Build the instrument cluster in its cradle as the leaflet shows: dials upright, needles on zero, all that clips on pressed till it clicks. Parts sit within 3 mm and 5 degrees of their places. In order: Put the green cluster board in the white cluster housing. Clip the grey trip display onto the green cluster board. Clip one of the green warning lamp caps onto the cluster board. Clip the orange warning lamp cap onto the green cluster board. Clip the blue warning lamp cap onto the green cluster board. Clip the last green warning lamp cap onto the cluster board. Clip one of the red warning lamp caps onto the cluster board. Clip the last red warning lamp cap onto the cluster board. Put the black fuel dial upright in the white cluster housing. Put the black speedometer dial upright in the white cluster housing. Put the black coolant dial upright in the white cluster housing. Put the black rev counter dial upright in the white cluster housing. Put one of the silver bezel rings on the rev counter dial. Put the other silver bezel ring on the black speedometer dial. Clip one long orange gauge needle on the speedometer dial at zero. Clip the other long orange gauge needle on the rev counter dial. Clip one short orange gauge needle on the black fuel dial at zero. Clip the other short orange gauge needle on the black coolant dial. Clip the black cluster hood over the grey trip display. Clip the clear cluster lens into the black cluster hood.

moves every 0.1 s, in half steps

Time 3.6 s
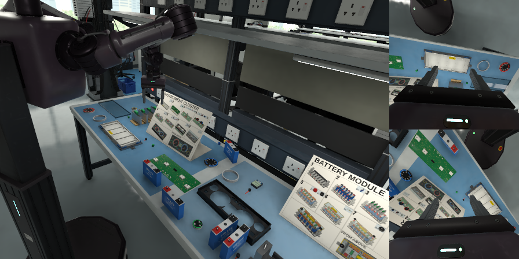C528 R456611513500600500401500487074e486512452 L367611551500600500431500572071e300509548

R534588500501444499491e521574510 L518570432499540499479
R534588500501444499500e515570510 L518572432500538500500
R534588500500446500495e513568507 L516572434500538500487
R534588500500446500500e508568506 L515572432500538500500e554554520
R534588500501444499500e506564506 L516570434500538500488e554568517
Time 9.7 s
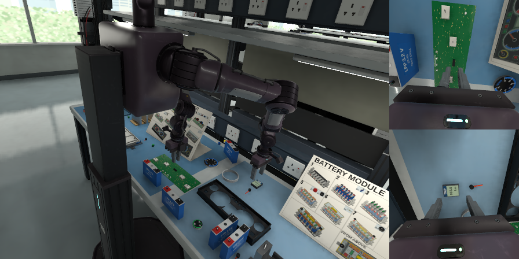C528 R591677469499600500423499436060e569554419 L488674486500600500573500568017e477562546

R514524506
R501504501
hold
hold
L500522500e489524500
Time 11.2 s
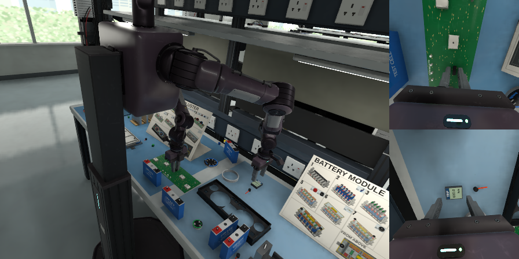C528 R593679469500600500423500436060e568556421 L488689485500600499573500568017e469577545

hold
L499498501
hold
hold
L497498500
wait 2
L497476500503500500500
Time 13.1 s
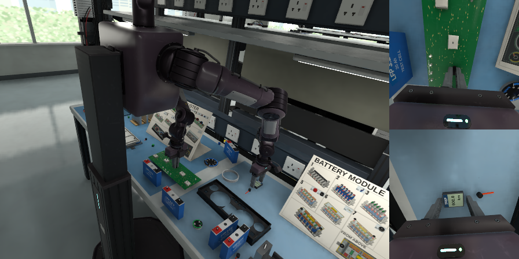C528 R593688469500600499422500437060e566562426 L488684486500600501573499568007e470574546

hold
hold
hold
R499496501500500500479
hold
R497498500
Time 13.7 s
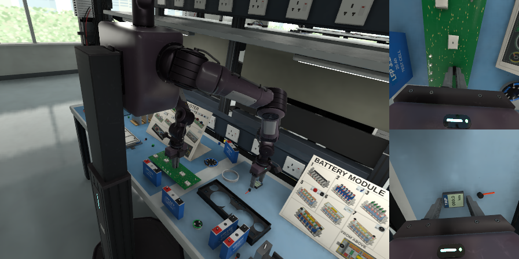C528 R593689469500600500422500437060e566563426 L488684485500600501573499568007e470574546

hold
hold
hold
hold
hold
R483474506 L476488524
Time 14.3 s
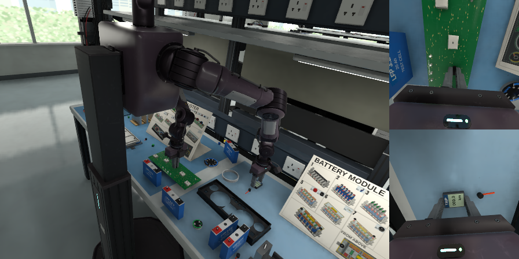C528 R593689469500600500422500437049e566563426 L488684486500600501573499568007e470574546

R465452512 L454480551499502501500
R438454525 L440474567499504501500
R412470536 L433472574e420474573
R404478539 L433472574500502500500e395482573
R402478540500498500500 L436474572500504500500e386482561
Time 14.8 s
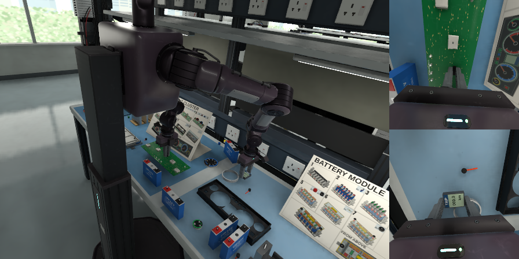C528 R575680476501600500422500437049e568557423 L473677503500600500574500567007e451568564

R404478539e497496528 L449478559e399482543
R404478539e495500535 L461484544e429480528
R405480537501498501500e491506540 L477492522500500500500e466484514
R405480537
R405480537
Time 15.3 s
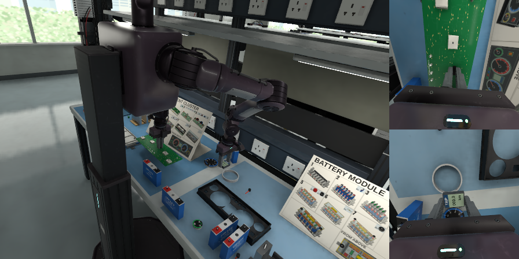C528 R548674487500600500423501436049e566558432 L464674513500600500575500566007e434564571

R405480537499498501500
R404478539
R404480539e474510562
R404480536500498500500e468512565
R411480535e467512561
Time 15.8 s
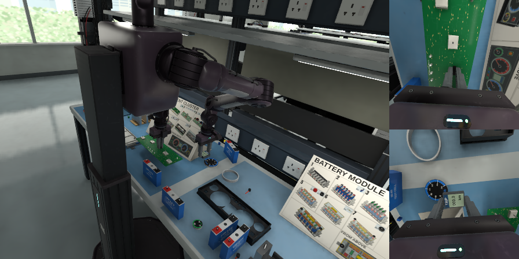C528 R522669498500600500424500435049e560561447 L464674513500600500575500566007e435564570

R425484529e468510551
R445486521
R470492510
hold
hold
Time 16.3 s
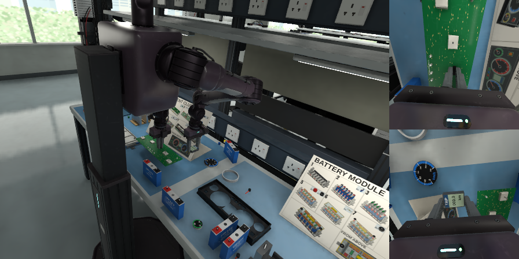C528 R509666503500600500424500435049e555563455 L464674513500600500575500566007e435564570

hold
hold
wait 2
R501500496 L500498497
hold
hold
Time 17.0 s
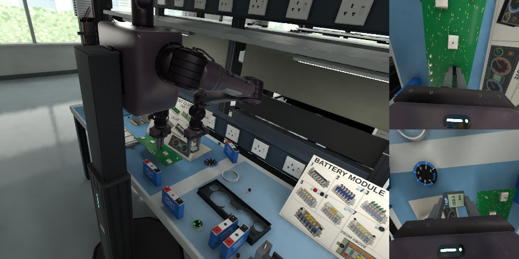C528 R510666503500600500424500435049e555563455 L464674513500600500575500566007e435564570

hold
L500498497 B499501500
B498506500
B495513500
L497498500 B492521500
B490527500
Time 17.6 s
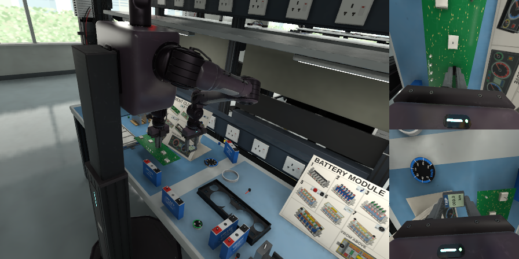C528 R506666505499600500424499435049e550563458 L460674515499600500575501566007e430564573

B487533500
B485539500
B483544500
B482548500
B480552500
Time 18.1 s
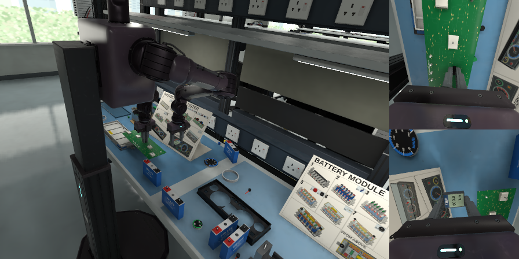C528 R484666517500600500424500435049e529563469 L438674527500600500575500566007e409564584

B479556500
B478558501
B477560501
B476561500
B476561500
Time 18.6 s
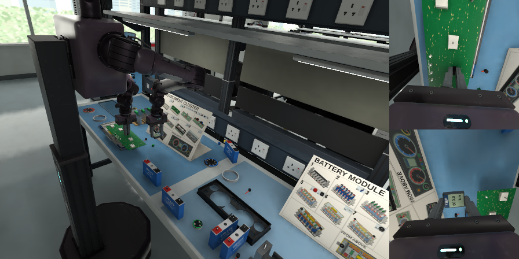C528 R453666533500600500424500435049e498563485 L407674543500600500575500566007e378564600

B477560500
B478559500
B478557500
B479554500
B481550500
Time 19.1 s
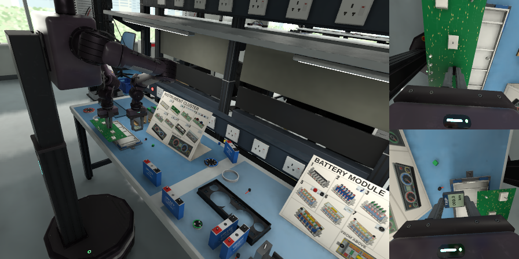C528 R422666550500600500424500435049e467563501 L377674560500600500575500566007e347564616

B483546500
B484541500
B486536500
B488530500
B491524500
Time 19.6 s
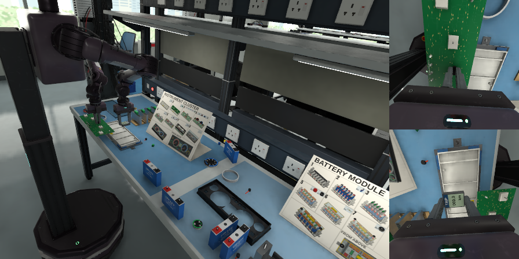C528 R402666560500600500424500435049e447563512 L356674570500600500575500566007e327564627

B494517500
B496510500
hold
hold
hold
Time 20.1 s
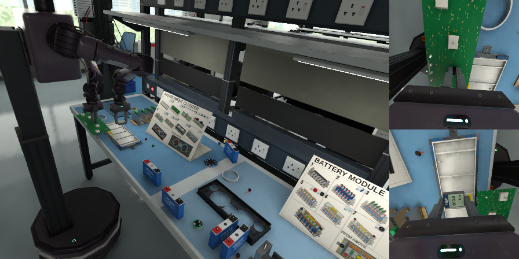C528 R397666563500600500424500435049e442563514 L352674573500600500575500566007e322564630

hold
hold
hold
hold
hold
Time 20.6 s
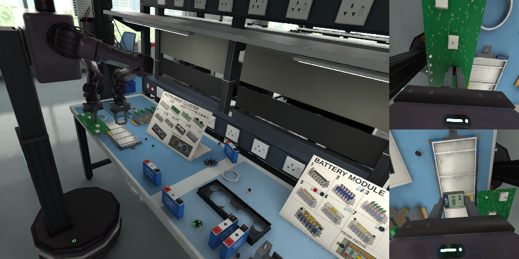C528 R397666563500600500424500435049e442563515 L351674573500600500575500566007e322564630

R503496494 L506498497
R517488478 L531498495
R534478458 L561500491
R549470441 L585500487
R557466433 L598500485
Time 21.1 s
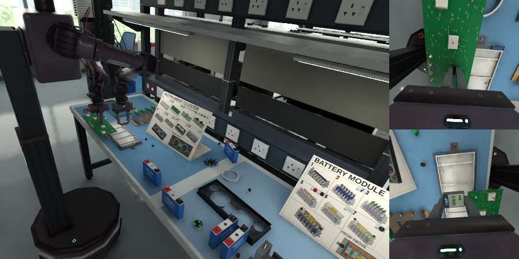C528 R404662555500600500424500435049e448560506 L363674572500600500575501566007e331566627

R559464431e539462423 L599500487e571506469
R556464431500498500500e533460422 L598500488e570502465
R551466435e526462418 L599500490e565504461
R549468441 L599500490e561504457
R541472451 L596500489500500497500e558504454
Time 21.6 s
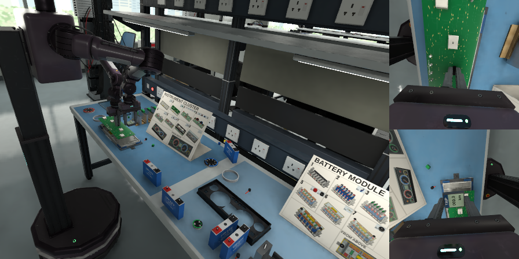C528 R419653537500600500425500434049e457549483 L392675569499600500575501566007e350568616

R530480462 L591500489
R514490480 L574500492
L554500495
R496498501 L527498499
L506496500
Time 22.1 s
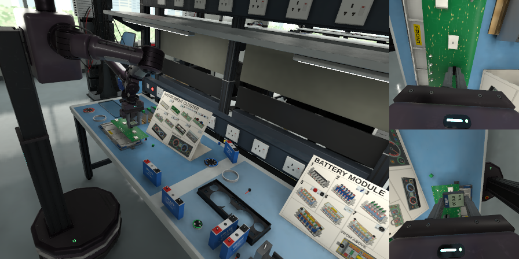C528 R424650532500600500425500434049e457547476 L410676566500600500575500566007e360568607

L499498501
hold
hold
hold
hold
